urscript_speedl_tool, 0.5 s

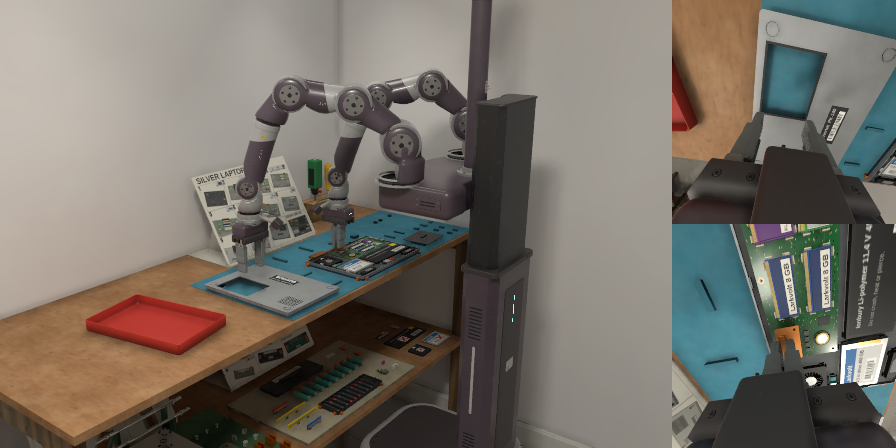R 5 743 2181, 1 100 -1, 78 -1 -62, 8. L -236 694 1859, -1 100 0, 62 1 79, 56. Base. Camera 785, 0 30 95, 100 0 0

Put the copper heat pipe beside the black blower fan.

speedl(in_tool([-0.001, 0.002, 0.015, 0.01, 0.02, 0.02]), a=5) # right
rq_move(255) # right
speedl(in_tool([0.000, 0.000, 0.000, 0.00, 0.00, 0.00]), a=5) # left
rq_move(103) # left
set_base([0.000, 0.000, 0.000])
